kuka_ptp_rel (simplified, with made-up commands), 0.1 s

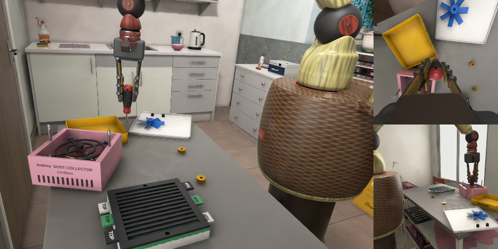R joints 1 26 32 79 0 40 84, 673 -10 182, 5 0 -100, -100 -8 -5, 29. Torso joints 366. Camera 510 848 434, -4 -93 -37, -100 2 7

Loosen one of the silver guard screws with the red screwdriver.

PTP_REL {A1 0.04, A2 -0.03, A3 -0.18, A4 -0.12, A5 0.00, A6 0.31, A7 -0.04}
GRIP(20.5)
